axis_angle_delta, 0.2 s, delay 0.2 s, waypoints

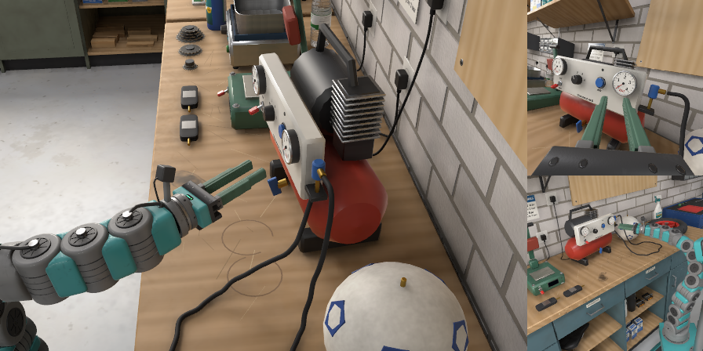R 416 -360 1111, 98 -19 10, -20 -97 11, 28. Camera -220 -921 1746, 61 51 -61, 64 -77 -1

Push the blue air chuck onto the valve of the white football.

position: -1.5 -8.3 1.6; rotation: 0.81 0.39 0.44 4.6
